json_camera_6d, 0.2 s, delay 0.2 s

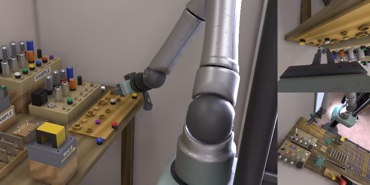R -69 -4 1338, -54 21 82, -77 26 -58, 17. Camera 660, 3 -90 -44
{"arm": {"position": [-0.069, -0.004, 1.338], "rotation": [0.338, 0.941, -0.025, -0.773, 0.263, -0.577], "gripper": 0.017}}

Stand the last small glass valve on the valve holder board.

{"arm": {"position": [-0.066, 0.038, 1.314], "rotation": [0.339, 0.941, -0.027, -0.773, 0.262, -0.578], "gripper": 0.000}}
